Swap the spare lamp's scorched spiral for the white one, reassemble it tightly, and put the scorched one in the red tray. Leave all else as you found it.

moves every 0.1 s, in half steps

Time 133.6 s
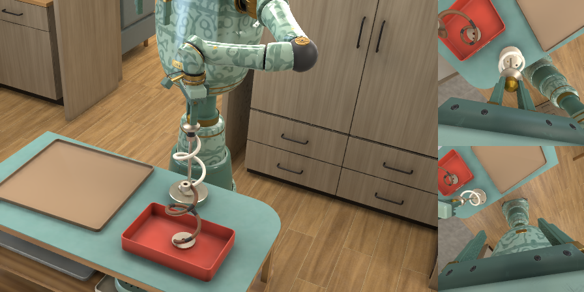C533 R457652651500600501425499566110e401594696 L491707595500600501478499597025e564648589

L500500500500622500500
L500500500500622500500
L500500502500624502500
L500500502500624502500
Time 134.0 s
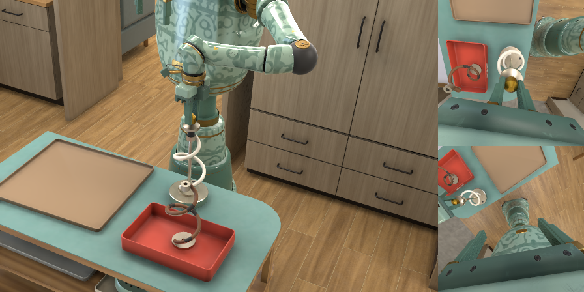C533 R457652651500600501425499566110e401594696 L491708595500600501561500579025e564650590

L500498502500624500500
L500498502498624500500
L500498502498624500500
L500498502500624500500e500520504
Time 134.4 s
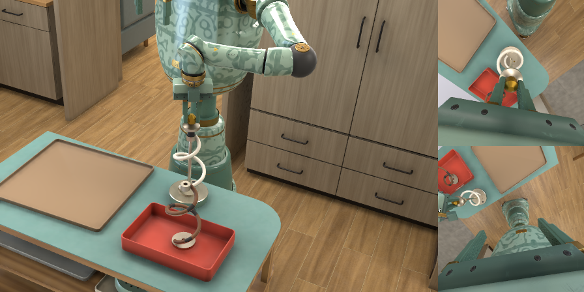C533 R457652651500600501425499566110e401594696 L491708595500600500600500502025e564653591

L500498502500624500500
L500498502500624500500
L500498502500622500500
L500498502500622500500
